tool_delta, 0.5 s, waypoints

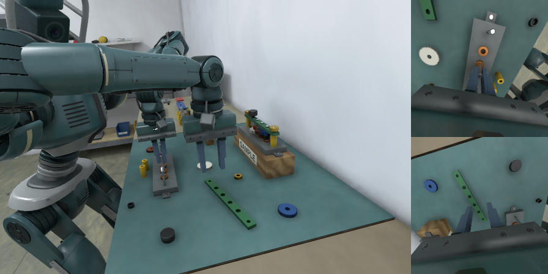R -5 256 461, 0 100 0, -98 0 -21, 33. L -166 315 633, 0 100 0, -98 0 -22, 9. Base. Camera 384, -3 37 93, 100 8 0

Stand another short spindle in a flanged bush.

R500500500 L501500508500501500491 B500500500
